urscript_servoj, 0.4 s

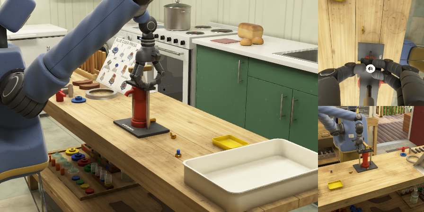R joints 141 29 -119 118 -68 38 -9, 628 -103 209, -1 0 -100, -100 -6 1, 13, tips 0 -23 158, 15 12 160, -15 13 160. Torso joints 446. Camera -332 -1966 742, 46 84 -28, 88 -48 0
servoj([2.4568, 0.4989, -2.0760, 2.0517, -1.1928, 0.6589, -0.1491])
rq_move(233)
set_thumb([0.000, -0.023, 0.158])
set_index([0.015, 0.012, 0.160])
set_middle([-0.015, 0.013, 0.160])
set_torso([0.446])

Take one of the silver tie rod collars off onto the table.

rq_move(255)
set_thumb([0.000, -0.018, 0.157])
set_index([0.015, 0.010, 0.159])
set_middle([-0.015, 0.011, 0.159])
